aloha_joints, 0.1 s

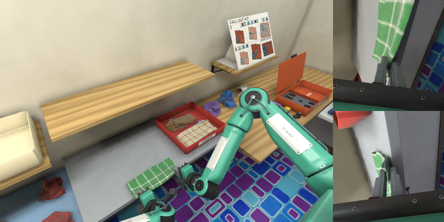R joints 105 14 -131 123 -155 83 41, 576 -48 857, 87 0 -49, -49 0 -87, 8. L joints 97 36 -124 129 14 -82 26, 575 144 855, 86 1 -51, -51 -1 -86, 8. Torso joints 543. Base. Camera 183 281 1605, 64 -46 -61, -58 -81 -1
[1.685, 0.628, -2.157, 2.252, 0.248, -1.426, 0.450, 0.07, 1.840, 0.240, -2.282, 2.142, -2.706, 1.448, 0.715, 0.08, 0.543, 0.000, 0.000, 0.000]

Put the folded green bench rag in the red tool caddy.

[1.685, 0.620, -2.167, 2.256, 0.245, -1.436, 0.455, 0.04, 1.834, 0.237, -2.284, 2.146, -2.710, 1.455, 0.719, 0.05, 0.542, 0.000, 0.000, 0.000]
